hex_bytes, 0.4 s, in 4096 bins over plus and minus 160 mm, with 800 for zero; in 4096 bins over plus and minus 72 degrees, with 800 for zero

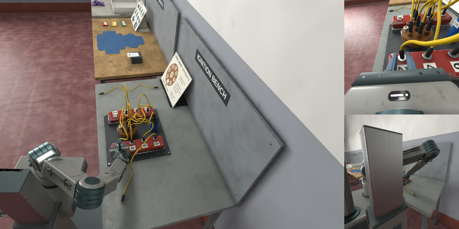R -242 1101 807, -24 45 86, 96 -1 27, 24. Base. Camera 1210, 6 71 71, 100 -9 0

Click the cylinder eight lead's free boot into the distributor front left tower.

80F7F548D7CF72B81CC8A800800800
